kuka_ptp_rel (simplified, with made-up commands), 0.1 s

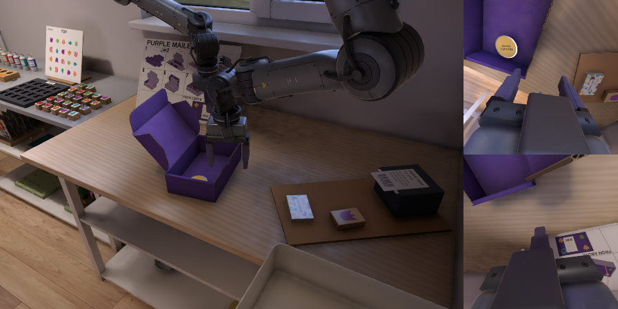R joints 6 46 -125 114 46 -63 41, -76 -192 124, 0 0 -100, 52 -86 0, 0. L joints -12 37 -80 112 21 -73 -70, 45 96 115, 0 0 -100, -75 67 0, 79. Torso joints 755. Base. Camera 434 711 619, -45 -70 -55, -83 56 -3

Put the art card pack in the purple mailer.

L: PTP_REL {A1 -1.38, A2 3.39, A3 -0.61, A4 1.02, A5 1.14, A6 2.73, A7 1.13}
